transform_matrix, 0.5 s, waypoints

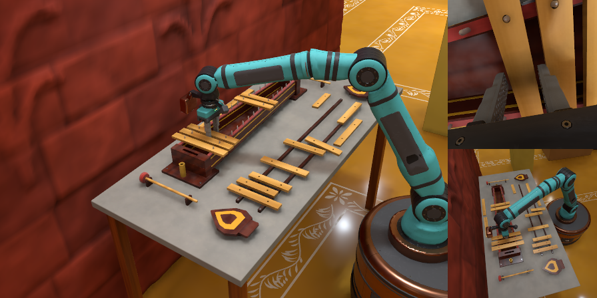R 892 -118 862, 0 0 -100, 50 86 0, 37. Base. Camera 643 1367 1800, 11 -82 -56, -99 -10 -5
matrix: -0.865 0.502 0.000 0.892 0.502 0.865 0.000 -0.118 0.000 0.000 -1.000 0.862; gripper: 0.037
base: 0.000 0.000 0.000

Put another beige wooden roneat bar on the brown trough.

matrix: -0.833 0.554 0.003 0.871 0.554 0.833 -0.004 -0.124 -0.005 -0.002 -1.000 0.906; gripper: 0.033
